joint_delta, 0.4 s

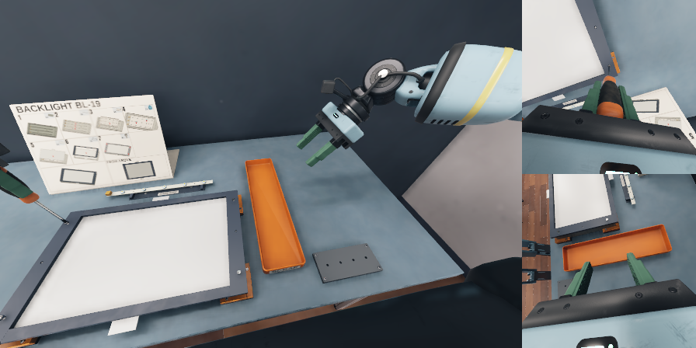R joints 140 53 -116 97 -41 60 118, 516 -196 215, 1 64 -76, 100 0 1, 62. L joints 127 64 -93 80 95 -99 163, 526 476 196, 1 -1 -100, 55 83 0, 29. Torso joints 431. Base. Head -10 45. Camera 181 -15 493, 70 -13 -70, -18 -98 0

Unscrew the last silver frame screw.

R500500500500500500500500 L523486517503504460474471 B500500500
